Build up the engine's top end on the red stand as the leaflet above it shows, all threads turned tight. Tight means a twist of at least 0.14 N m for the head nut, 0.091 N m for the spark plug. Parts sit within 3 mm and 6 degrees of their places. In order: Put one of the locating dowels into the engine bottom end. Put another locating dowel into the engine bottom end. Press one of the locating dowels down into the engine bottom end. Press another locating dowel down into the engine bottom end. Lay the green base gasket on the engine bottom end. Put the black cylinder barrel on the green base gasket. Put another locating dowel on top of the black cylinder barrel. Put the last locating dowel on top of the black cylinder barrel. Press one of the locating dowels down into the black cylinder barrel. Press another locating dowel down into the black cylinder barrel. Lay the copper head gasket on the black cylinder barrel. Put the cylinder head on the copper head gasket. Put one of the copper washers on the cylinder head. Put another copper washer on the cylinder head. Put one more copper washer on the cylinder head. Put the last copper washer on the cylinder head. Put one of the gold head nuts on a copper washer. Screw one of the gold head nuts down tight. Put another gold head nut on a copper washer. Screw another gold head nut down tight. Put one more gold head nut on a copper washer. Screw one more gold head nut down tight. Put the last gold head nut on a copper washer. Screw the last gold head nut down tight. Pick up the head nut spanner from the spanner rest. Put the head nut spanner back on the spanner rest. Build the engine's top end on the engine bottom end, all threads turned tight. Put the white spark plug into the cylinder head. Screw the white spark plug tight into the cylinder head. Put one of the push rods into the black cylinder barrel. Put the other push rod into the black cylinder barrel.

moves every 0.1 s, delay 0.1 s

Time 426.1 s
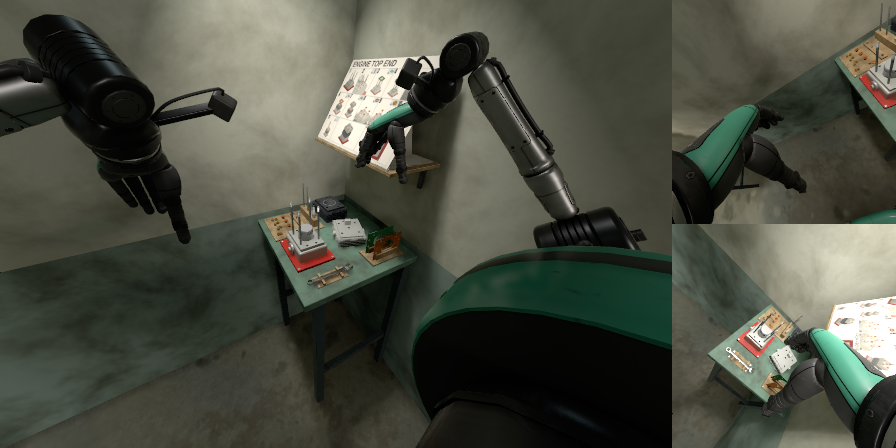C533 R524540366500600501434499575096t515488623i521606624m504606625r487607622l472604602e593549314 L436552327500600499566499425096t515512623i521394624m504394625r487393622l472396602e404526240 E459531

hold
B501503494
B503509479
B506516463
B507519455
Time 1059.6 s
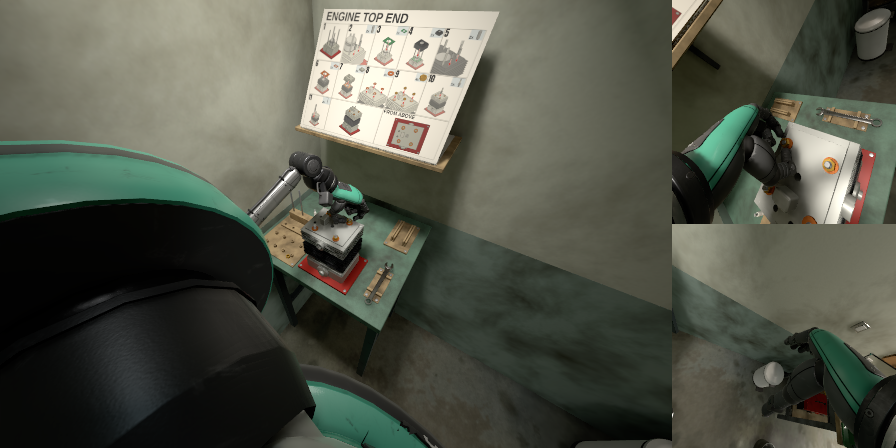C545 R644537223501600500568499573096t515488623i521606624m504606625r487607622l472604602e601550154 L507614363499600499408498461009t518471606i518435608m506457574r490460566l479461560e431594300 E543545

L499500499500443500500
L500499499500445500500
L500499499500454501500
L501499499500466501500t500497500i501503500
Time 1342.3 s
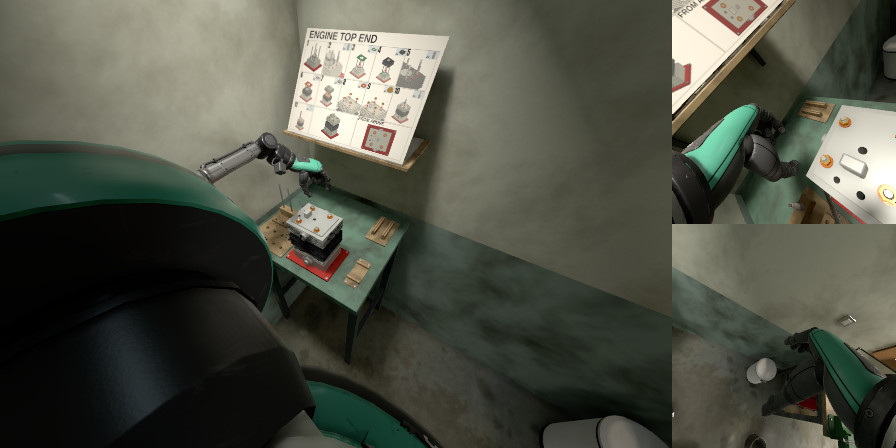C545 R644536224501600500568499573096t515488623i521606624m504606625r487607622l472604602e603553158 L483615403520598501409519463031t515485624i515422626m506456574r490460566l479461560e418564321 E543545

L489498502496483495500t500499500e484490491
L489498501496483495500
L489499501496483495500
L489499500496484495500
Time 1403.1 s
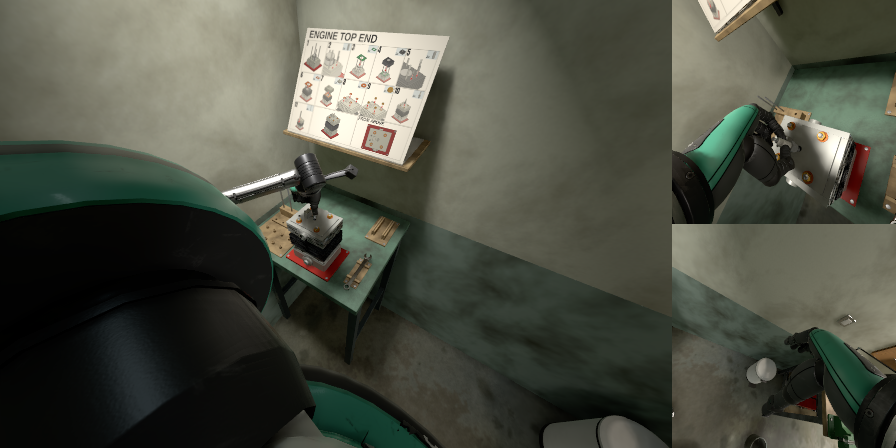C545 R644536224501600500568499573096t515488623i521606624m504606625r487607622l472604602e603553158 L481614378499600500529500404001t518465606i519445608m506455562r490457556l478458551e413568314 E543545

L499503501503500501500
L499503501503500501500
L499503500502500501500
hold
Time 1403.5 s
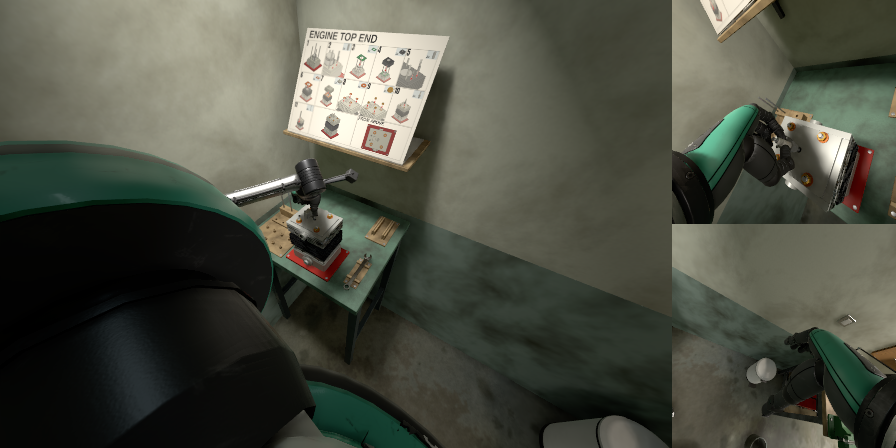C545 R644536224501600500568499573096t515488623i521606624m504606625r487607622l472604602e603553158 L480615378497600503529504404001t518465606i519445608m506455562r490457556l478458551e413568313 E543545

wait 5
L500501500
L500502500
L500503500
L500503500
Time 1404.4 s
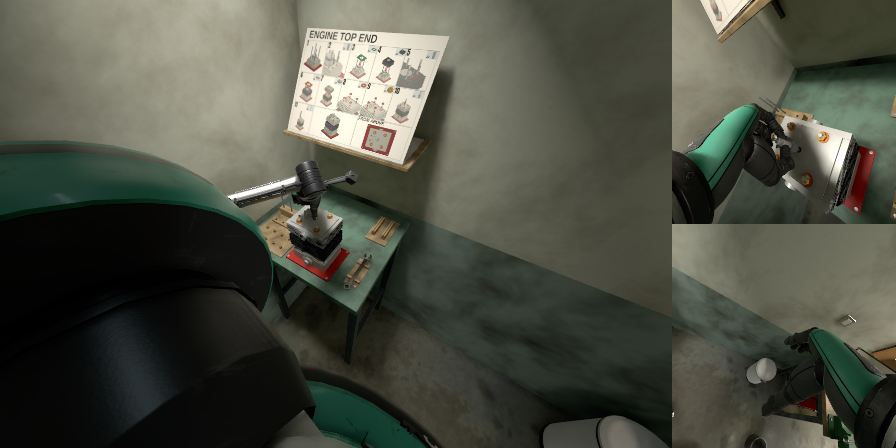C545 R644536224501600500568499573096t515488623i521606624m504606625r487607622l472604602e603553158 L480616378497600504529505404001t518465606i519445608m506455562r490457556l478458551e413569313 E543545

L500504500
L500504500
L500504500
L500503500
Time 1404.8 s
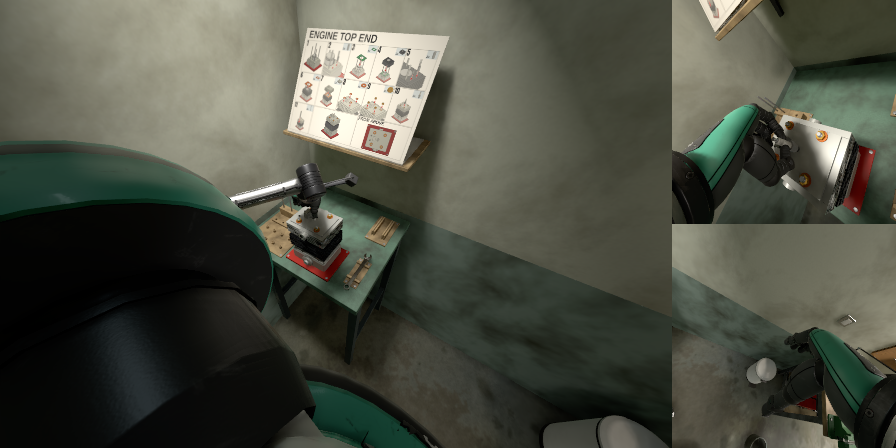C545 R644536224501600500568499573096t515488623i521606624m504606625r487607622l472604602e603553158 L480618378497600504529504404001t518465606i519445608m506455562r490457556l478458551e413569313 E543545

hold
L500501500
Lt500496499i501505498
Lt499498500i500503499m500501501l500500501
Li500504498m500501502r500501501
Lt500496499
Li501505497
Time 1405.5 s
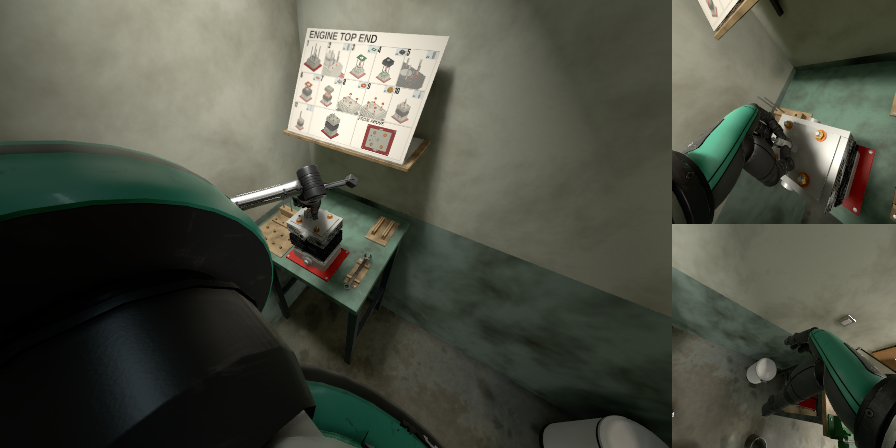C545 R644536224501600500568499573096t515488623i521606624m504606625r487607622l472604602e603553158 L480618378497600504529505404000t518466606i519445608m506456564r490458557l478458552e413570313 E543545

Lt500495498i501506497m500500499r500499499
Lt500494498l500500499
Lt500496498i501505497
Lt500499499i500502499m500500501r500501500l501500500
Lt500501500i500499500r500501501l500500501
Lt500502500
Lt500503500i500498500
Lt500503500i500498500
Lt500505501i499493500m500500502r500500501l501500501
Lt500502501m500501505r500501504
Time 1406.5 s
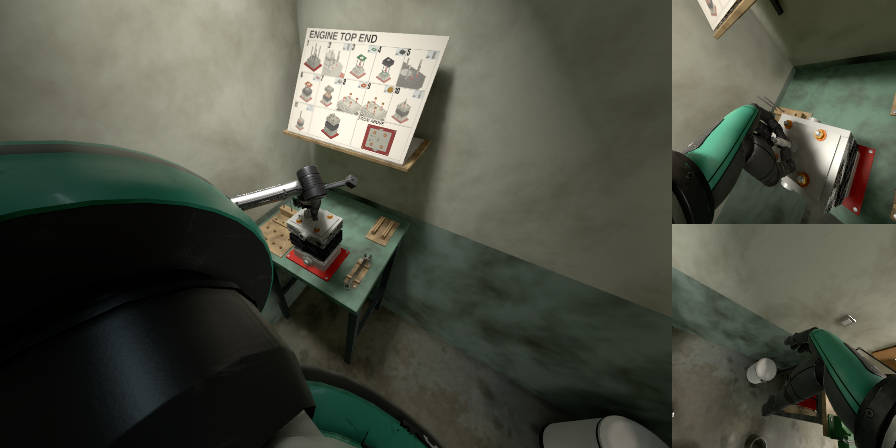C545 R644536224501600500568499573096t515488623i521606624m504606625r487607622l472604602e603553158 L480619378497600504529504404004t518469606i519442608m506456564r490458557l478458552e413570313 E543545

Lm500501507l501502503
Lt500499500m500500506r500500504l500501503
Lm500500504r500499503
Lr500500502l500500502
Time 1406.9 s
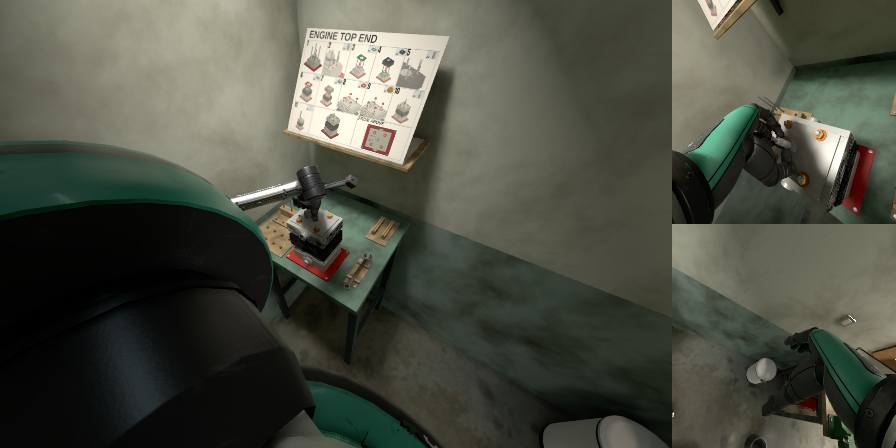C545 R644536224501600500568499573096t515488623i521606624m504606625r487607622l472604602e603553158 L480619378497600504529505404009t518471607i518436608m506457571r490459562l478460555e413570313 E543545

Lm500500502r500500502
Ll500500502
Lr500500502
Lr500501501
Lr500501501l501500501e505515492
Le511530484
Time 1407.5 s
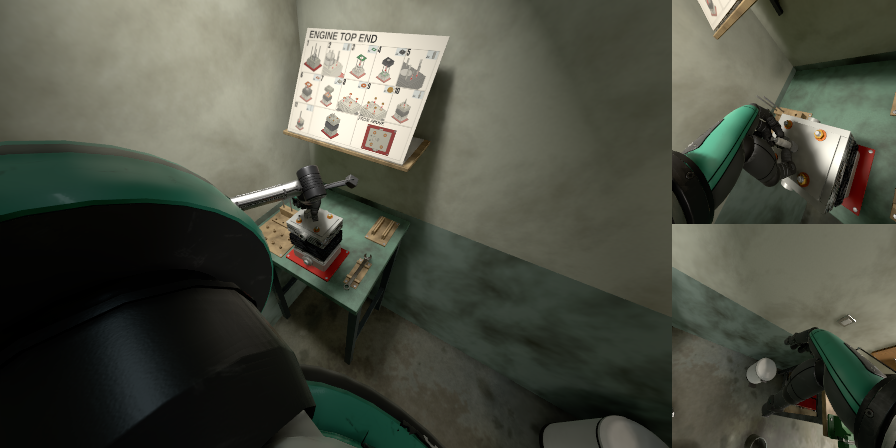C545 R644536224501600500568499573096t515488623i521606624m504606625r487607622l472604602e603553158 L480619378497600504529505404009t518470607i518436608m506457574r490459565l478460558e413570313 E543545

Le516537479
Ll500501501e519536478
Le522535477
Le525533478
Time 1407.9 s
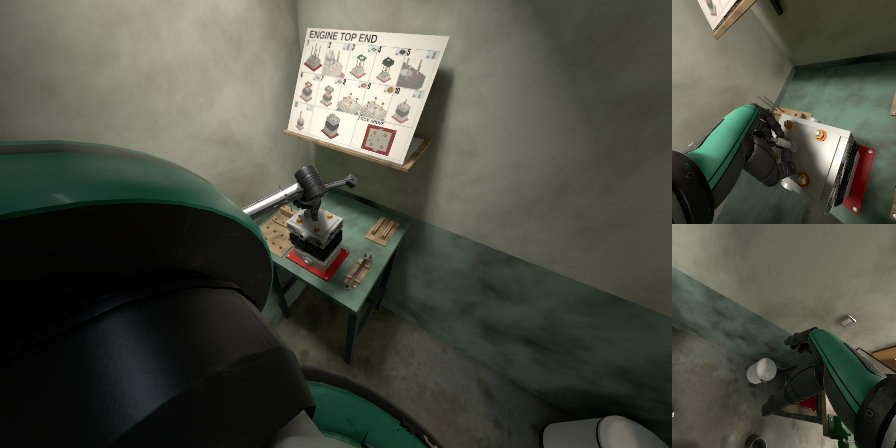C545 R644536224501600500568499573096t515488623i521606624m504606625r487607622l472604602e603553158 L480619378497600504529504404009t518470607i518436608m506457574r490460566l479460559e419583305 E543545

Le528530478
Le530528478
Le532525479
L500501500501500501500e534522479
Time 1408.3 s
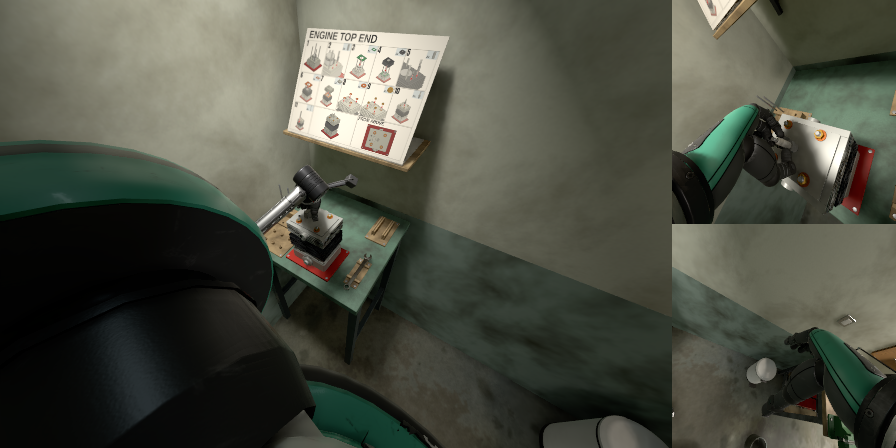C545 R644536224501600500568499573096t515488623i521606624m504606625r487607622l472604602e603553158 L480619378497600504529504404009t518470607i518436608m506457574r490460566l478461559e430595296 E543545

L500500500e533518481
Le522510488
hold
L500500500500500500500
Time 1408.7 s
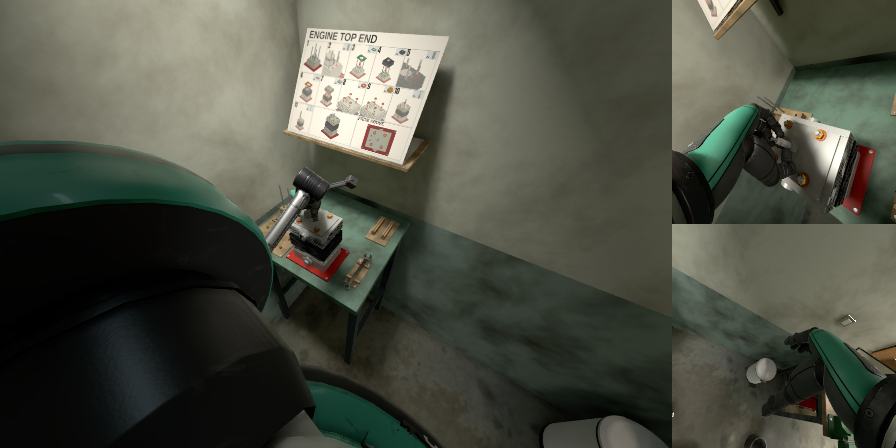C545 R644536224501600500568499573096t515488623i521606624m504606625r487607622l472604602e603553158 L480619378497600504529505404009t518470607i518436608m506457574r490460566l478461559e442603289 E543545

L500500500
hold
L500499500499497500500
L501498499497489498500
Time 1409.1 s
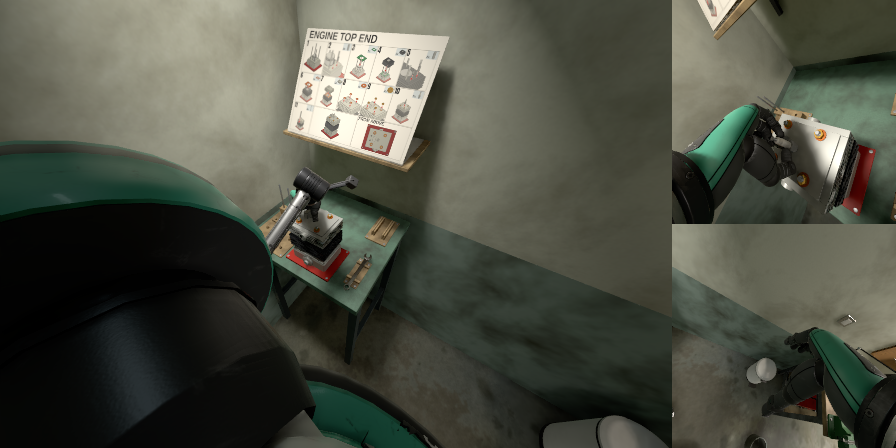C545 R644536224501600500568499573096t515488623i521606624m504606625r487607622l472604602e603553158 L480619378497600504529505404009t518470607i518436608m506457574r490460566l478461559e442603289 E543545

L502497499496481497500
L502498499497477498500
L501500500499478499500t500496500i501504500
L500500500500487500500t500495500i501505500
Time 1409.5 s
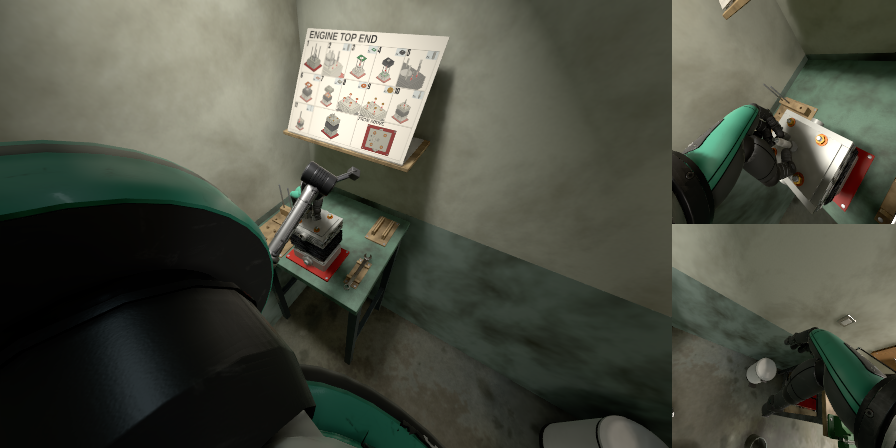C545 R644536224501600500568499573096t515488623i521606624m504606625r487607622l472604602e603553158 L481618378499600500550500413009t518470607i518436608m506457574r490460566l478461559e450603292 E543545

Li501505500
Li500505500
Lt500498500i500505500
Lt500503500i500503500
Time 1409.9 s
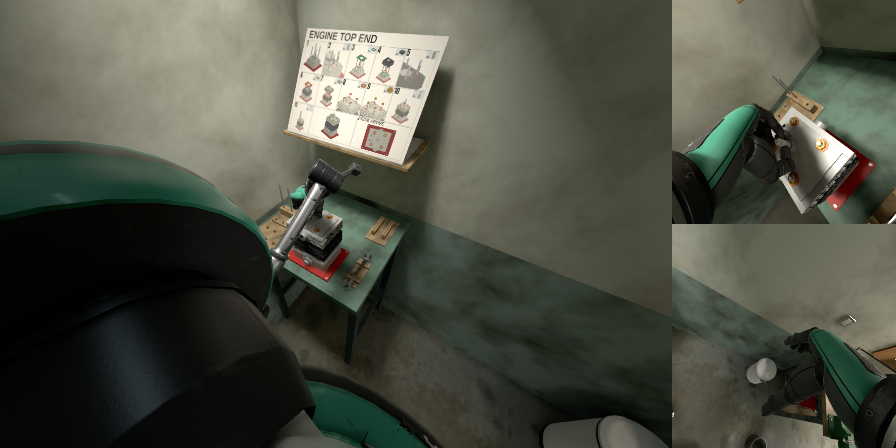C545 R644537224501600500568499573096t515488623i521606624m504606625r487607622l472604602e603553158 L481618378500600500560500420001t518466607i519442608m506457574r490460566l478461559e453604293 E543545

Lt500500498i500502498
Lt500497497i501504497m500500497r500500498l501500498
Lt500495497i501505496r500500497
Li501505497m500500497r500500497l501500497
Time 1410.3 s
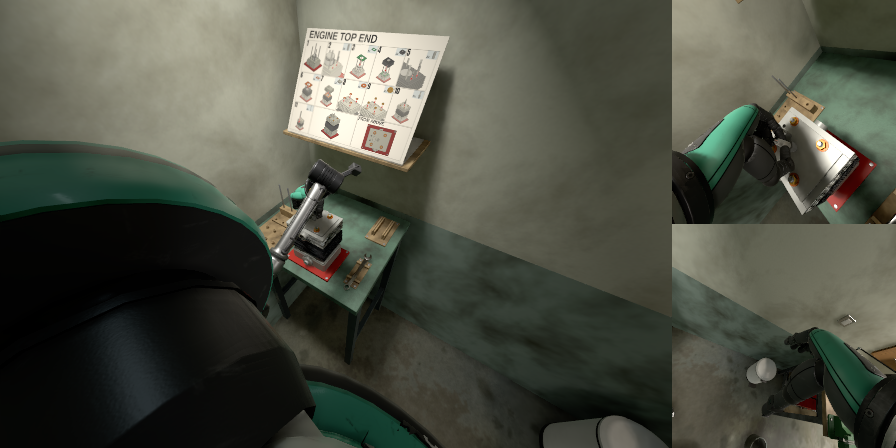C545 R644536224501600500568499573096t515488623i521606624m504606625r487607622l472604602e603553158 L481618378499600500559500420001t518466605i519444608m507456572r490460565l479461558e453603293 E543545

L500499499500503500500t500495498i501506497m500500497r500500497
L500499500500512500500m500500497r500500497l501500498
L500500500500525500500i501507497m500500497r500500497l500500498
L500500501500539500500m500500497r500500497l500500498
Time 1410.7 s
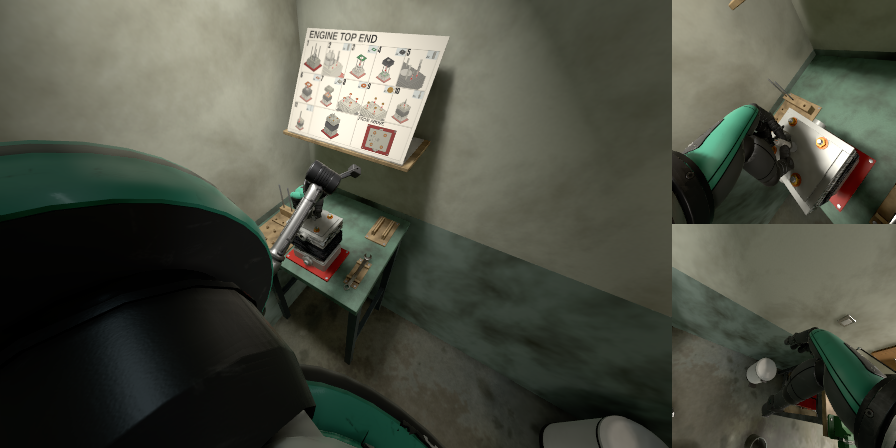C545 R644536224501600500568499573096t515488623i521606624m504606625r487607622l472604602e603553158 L481618378499600499550500413000t518465605i519444608m507456569r490460561l479461555e451604292 E543545

L500500501500549500500
L500500501500553500500m500500497r500499497l500499498
L500500501500554499500
L500500501500555499500
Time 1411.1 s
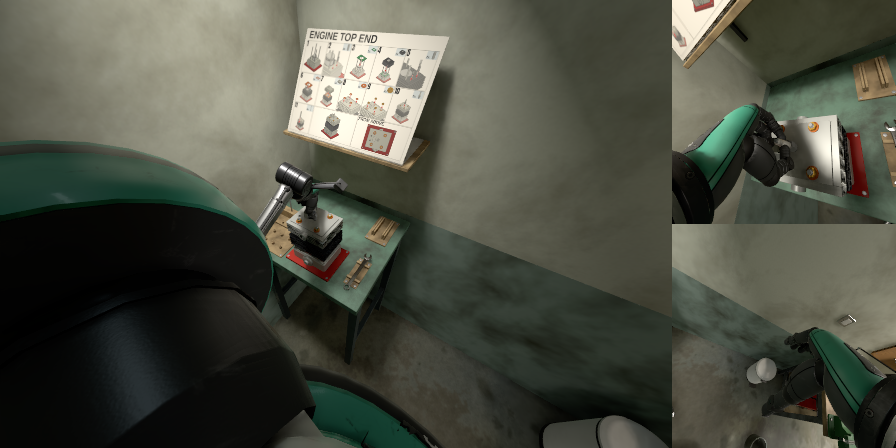C545 R644536224501600500568499573096t515488623i521606624m504606625r487607622l472604602e603553158 L481618379499600499485499401000t518465605i519444608m507456565r491459558l479460553e436601289 E543545

L500500501500555499500m500499498r499499499l500499499
L500500501500554499500
L501500501500554499500
L501500501500554500500r500498499l500499499
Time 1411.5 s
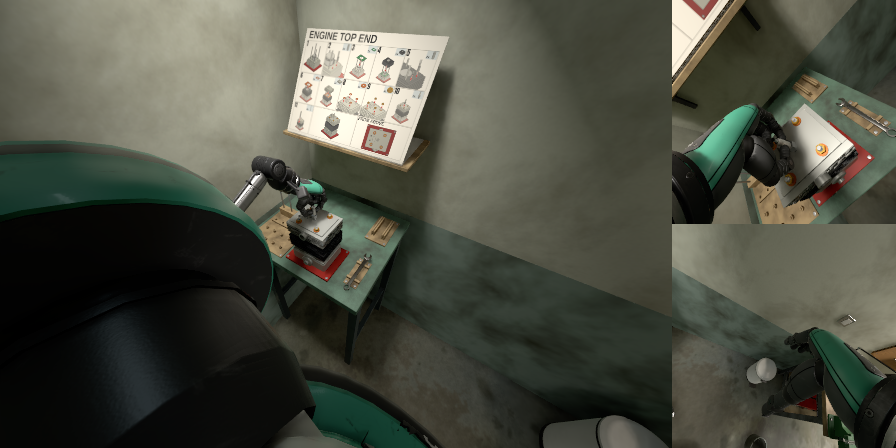C545 R644536224501600500568499573096t515488623i521606624m504606625r487607622l472604602e603553158 L481618379499600499420499439000t518465605i519444608m507455563r490458557l478459552e423592295 E543545

L501500500500555500500e504478538
L501500500500555499500
L501500500499554499500
L500500500499554500500
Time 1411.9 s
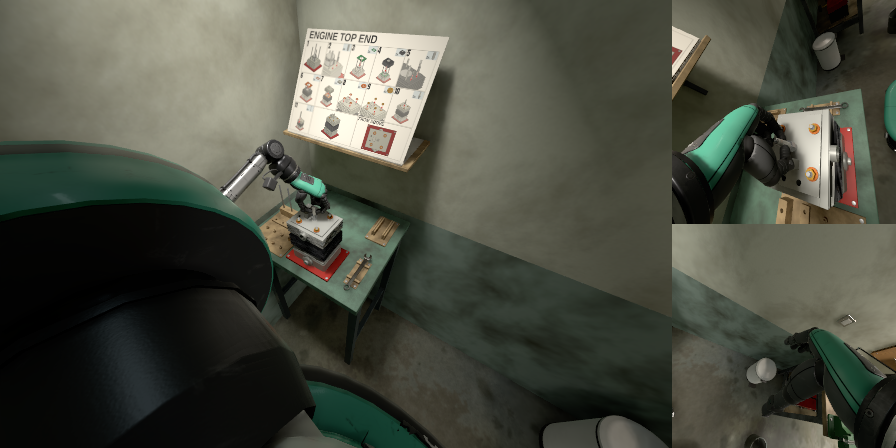C545 R644537224501600500568499573096t515488623i521606624m504606625r487607622l472604602e603553158 L482619379500600500401500512000t518465606i519444608m507455563r490457556l478458551e423583310 E543545

L500500500500551500500
L500500500500542500500e522480529
L500499501500529500500e513482521
L499499501500515500500
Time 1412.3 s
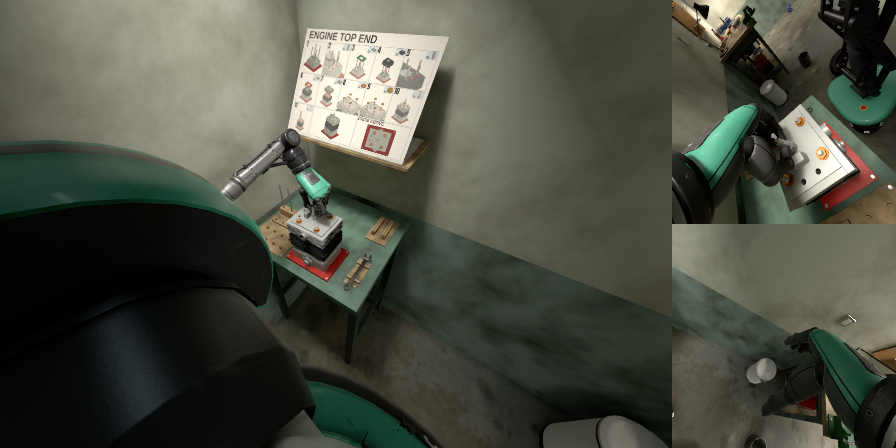C545 R644537224501600500568499573096t515488623i521606624m504606625r487607622l472604602e603553158 L482618378500600499428500570000t518465606i519444608m507455563r490457556l478458551e432574324 E543545

Lt500497499i501504498
Lt500499500i500501499
Lt500501500i500499500
Lt500502500
Lt500503500i500499499
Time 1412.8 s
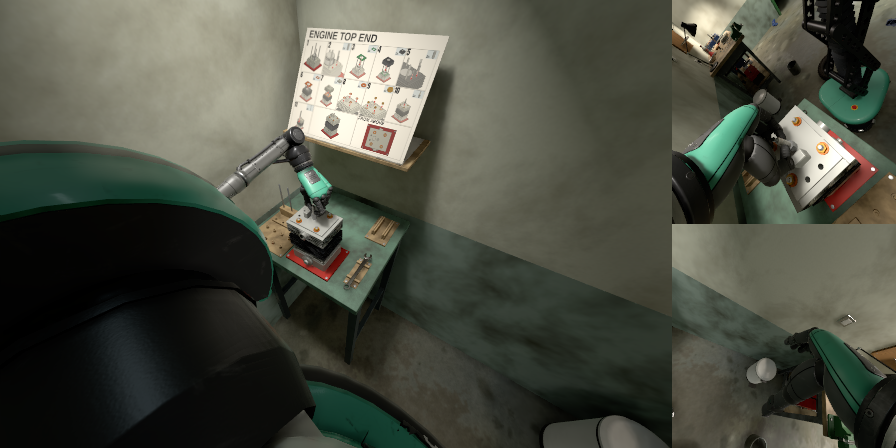C545 R644536224501600500568499573096t515488623i521606624m504606625r487607622l472604602e603553158 L482618379500600499434501575001t518465606i518443608m507455563r490457556l478458551e433571327 E543545

Lt500503500i500498499
Lt500504500i499493499m500501503r500501502l500501501
L500500500t500502500i499493499m500501506r500504504l501503503
Li499496500m500500506r500501505l500501504
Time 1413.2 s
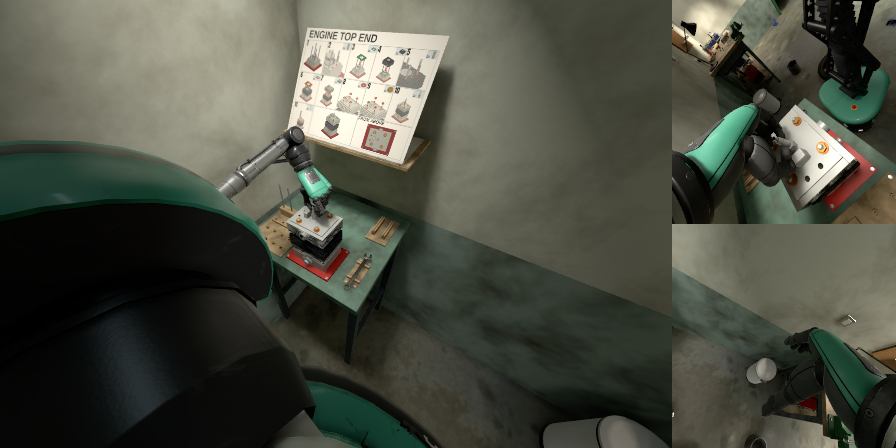C545 R644536224501600500568499573096t515488623i521606624m504606625r487607622l472604602e603553158 L482618379500600499434500575007t518469606i518439608m507456563r490457556l478458551e433571327 E543545

Lt499500501m500500506r500501503l500501503
Li500501501m500500505r500500502l500499504
Li500501500m500500504r500500502
L500500500r500500502l501500502
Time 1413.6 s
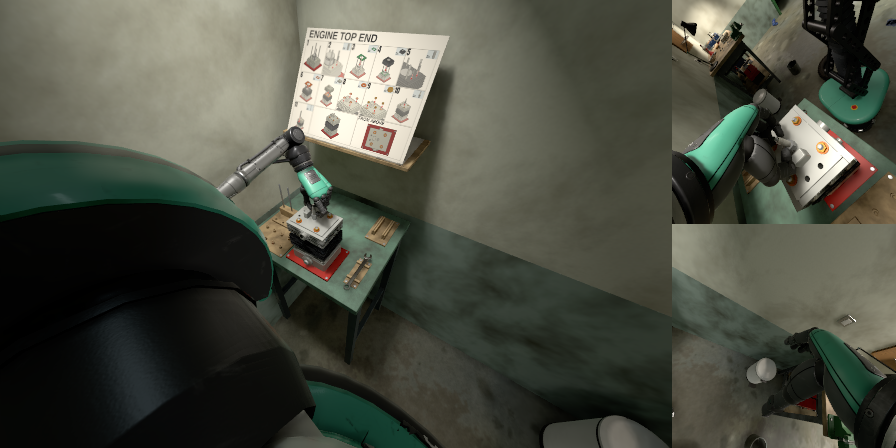C545 R644536224501600500568499573096t515488623i521606624m504606625r487607622l472604602e603553158 L482618379500600499434500575009t517470606i517435608m507456572r490459561l478460556e434571327 E543545

Lr500500502l500500501
Lr500500502
Lr500500502l500501501
Lr500500502
L500500500500497500500
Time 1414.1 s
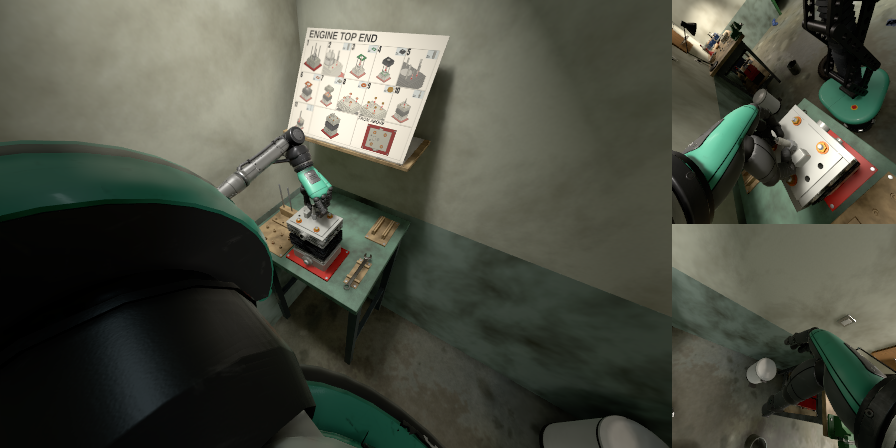C545 R644536224501600500568499573096t515488623i521606624m504606625r487607622l472604602e603553158 L482618379500600499434501575009t517470607i518436608m507456574r490459565l478460559e434571327 E543545

L500500500500487500500l501500501
L499500500500475500500l501500501
L498500500500461500500
L498500501500452500500
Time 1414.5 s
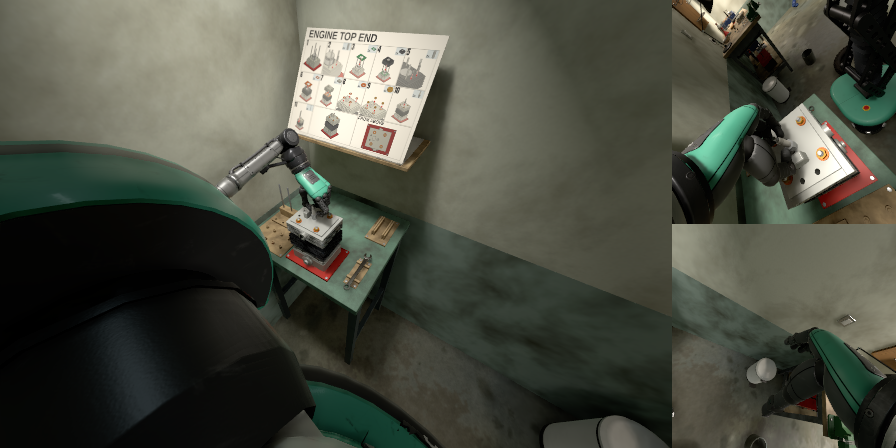C545 R644536224501600500568499573096t515488623i521606624m504606625r487607622l472604602e603553158 L482618379500600499418500557009t517470607i518436608m507456574r490459566l479461560e430572324 E543545

L498499500500447500500
L498499500500446500500
L499499500500446500500
L499500500500446500500e487517463
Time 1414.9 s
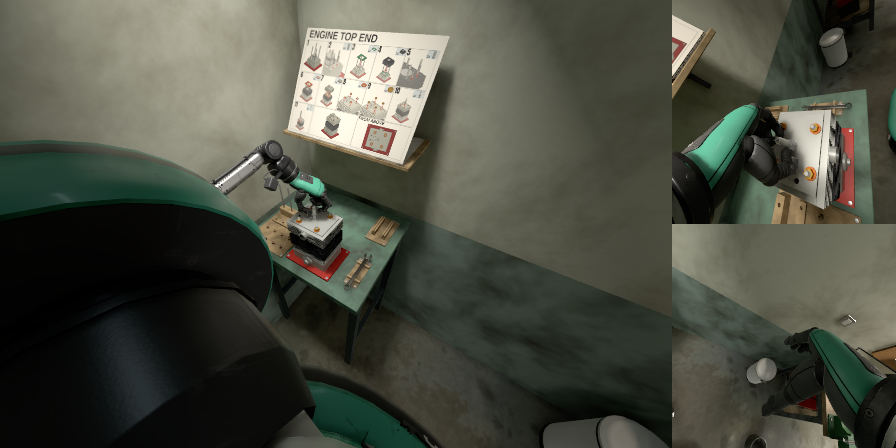C545 R644536224501600500568499573096t515488623i521606624m504606625r487607622l472604602e603553158 L482618379499600499401499487009t517470607i518436608m507456574r490459566l479461560e417576310 E543545

L499500499500446500500
L499500499500446500500
L500501499500446500500e512523480
L500501499500446500500
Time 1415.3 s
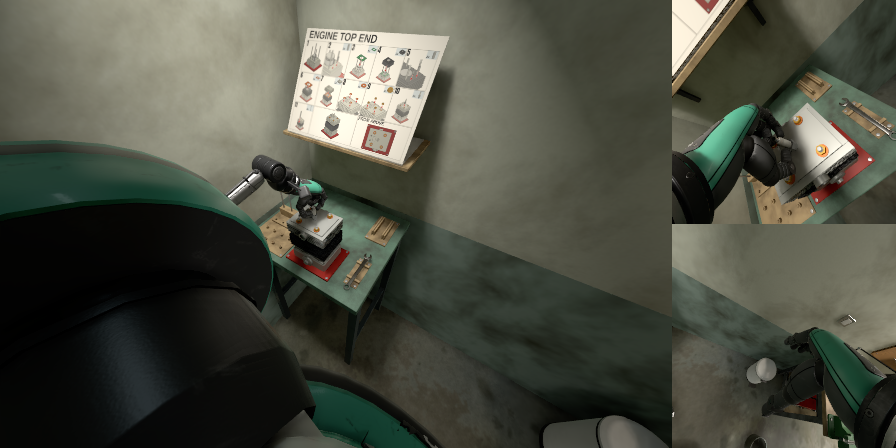C545 R644536224501600500568499573096t515488623i521606624m504606625r487607622l472604602e603553158 L481618379499600499438499422009t517470607i518436608m507456574r490459566l479461560e413583298 E543545

L500500498500446501500
L501500498500446501500
L501500499500445501500
L501501499500448501500
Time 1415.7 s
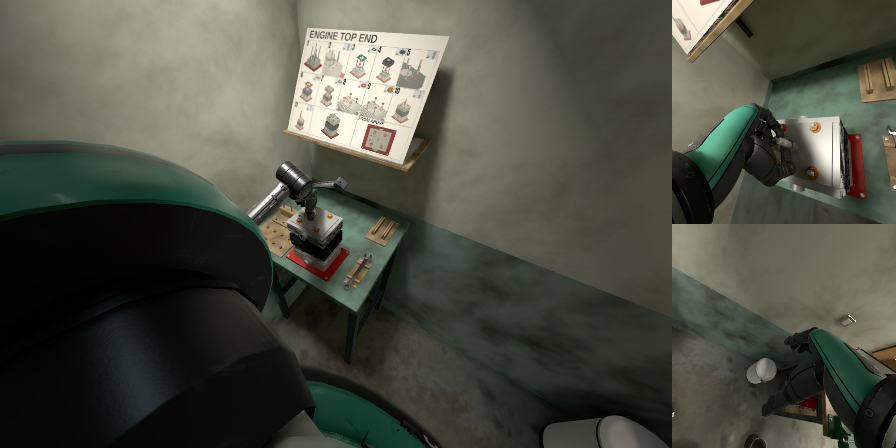C545 R644536224501600500568499573096t515488623i521606624m504606625r487607622l472604602e603553158 L481618378500600500509500400009t517470607i518436608m507456574r490459566l479461560e424593294 E543545

L502500498499458501500
L502500498499471501500t500496500i500504500
L501500499499485502500t500495500i500505500
Li500505500
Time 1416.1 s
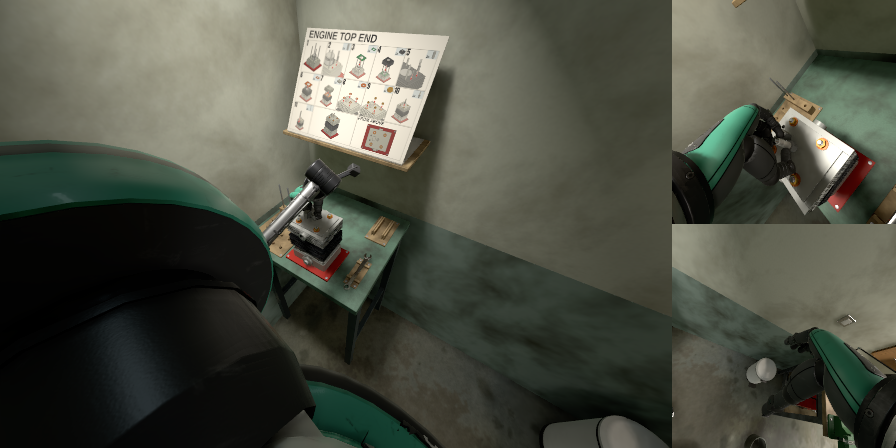C545 R644536224501600500568499573096t515488623i521606624m504606625r487607622l472604602e603553158 L481618378500600500558500419006t517468607i518438608m507456574r490459566l479461560e439598298 E543545

Li500505500
Lt500502500i500505500
Lt500504500i500505500
L501500500t500500499i500501499
Lt501496498i501503498m500500499r500500499l500500499
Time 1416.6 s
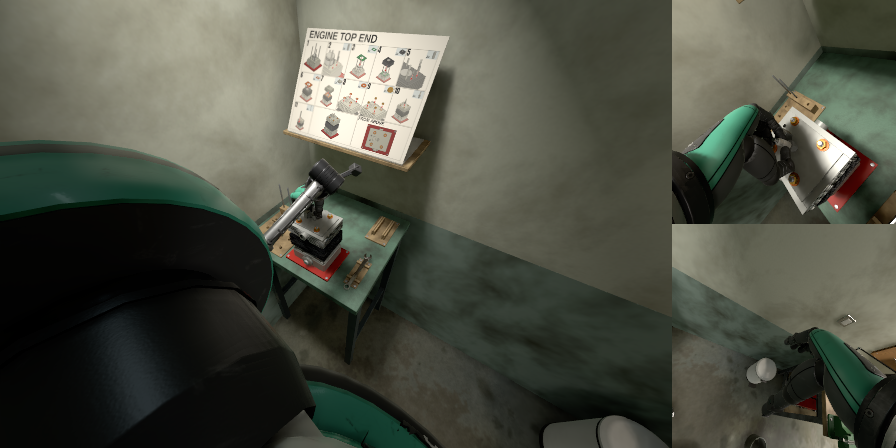C545 R644536224501600500568499573096t515488623i521606624m504606625r487607622l472604602e603553158 L481618378499600500559501420003t517468607i518444609m507456574r490459566l479461560e441598300 E543545

Lt501494497i501505496m500500497r500500497l500500497
Lt501495498
L500499500500503500500t500495498i501506497m500500497r500500497l501500497
L500499500500512499500m500500497r500500497
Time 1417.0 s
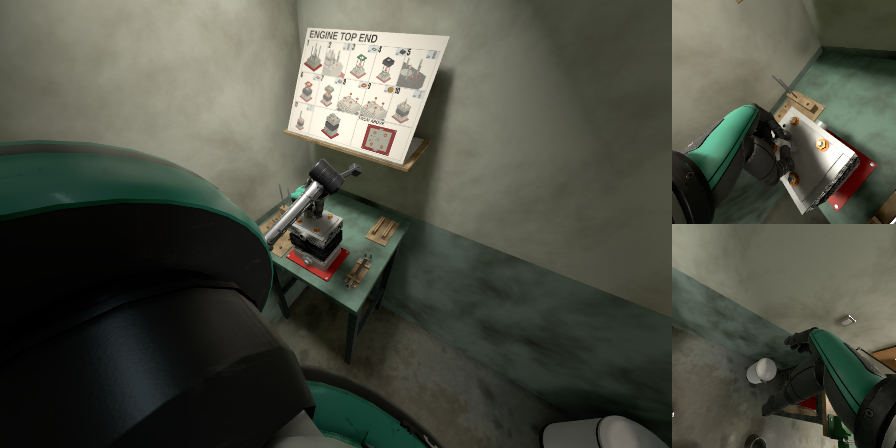C545 R644536224501600500568499573096t515488623i521606624m504606625r487607622l472604602e603553158 L481618378499600500559500420000t518465605i519444607m507456571r490459563l479461557e441598299 E543545

L500499500500525499500m500500497l501499498
L500500501500539500500t500495498i501507497m500500497r500500497l500500498e462488489
L500500501500549500500m500500497l500500498
L500500501500553500500m500500497r500499497l500500498
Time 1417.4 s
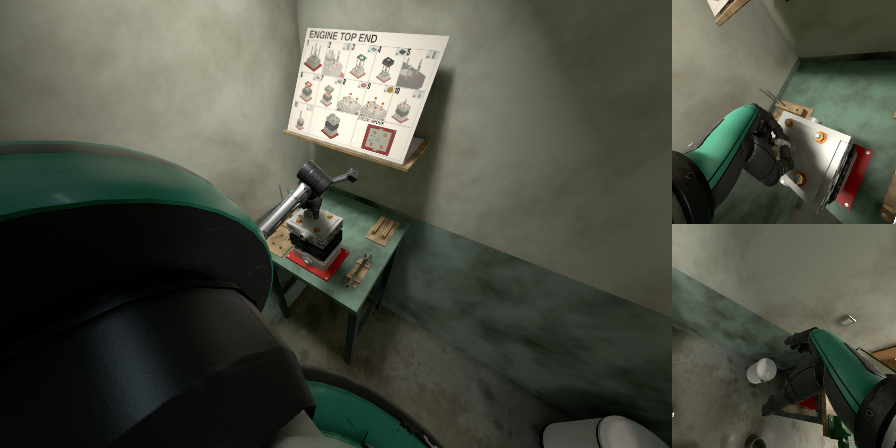C545 R644536224501600500568499573096t515488623i521606624m504606625r487607622l472604602e603553158 L481618378499600499531500405000t518465606i519444608m507456567r490460560l479460554e432596297 E543545

L500500501500554500500
L500500501500554499500m500499498l500499498
L501500501500554499500m500499498r499499498
L501500501500554499500
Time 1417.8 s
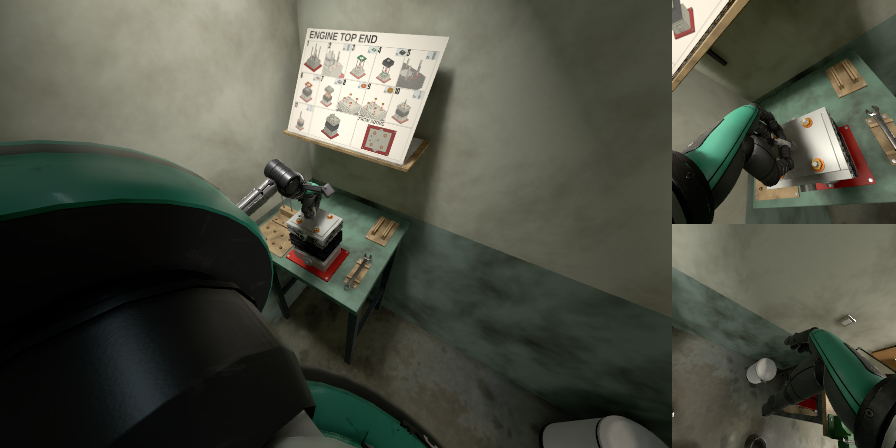C545 R644537224501600500568499573096t515488623i521606624m504606625r487607622l472604602e603553158 L481619379498600499457499410000t518465606i519444608m507456564r490459557l479460552e416587295 E543545

L501500500500554499500e494479524
L501500500500554499500
L501500500499554499500
L501500500499554500500
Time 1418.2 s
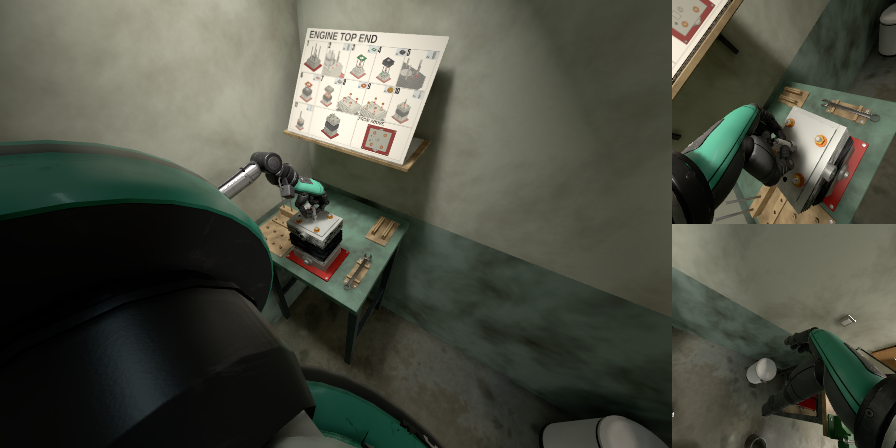C545 R644536224501600500568499573096t515488623i521606624m504606625r487607622l472604602e603553158 L482618379499600500406499465000t518465606i519444608m507455563r490458556l478459551e413577304 E543545

L501500500500555500500
L501500500500555500500
L500500500500551499500
L500500500500541500500
